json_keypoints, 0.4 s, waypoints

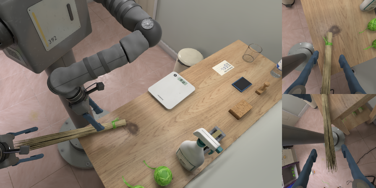R 172 -330 86, -8 54 -84, 69 -58 -44, 91. L 316 -117 87, 35 14 -93, 66 -74 14, 76. Camera 622 -362 799, -25 52 -81, 86 51 6
{"right": {"points": [182.1, -394.5, 186.5, 134.2, -298.1, 109.9, 210.7, -361.8, 61.7]}, "left": {"points": [274.0, -133.0, 198.5, 347.5, -151.8, 94.0, 284.3, -81.5, 80.6]}}

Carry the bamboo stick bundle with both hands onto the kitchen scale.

{"right": {"points": [172.6, -389.4, 172.8, 125.0, -296.1, 92.2, 198.6, -364.4, 45.7]}, "left": {"points": [260.6, -146.5, 183.2, 338.7, -154.8, 81.4, 272.0, -92.4, 67.1]}}
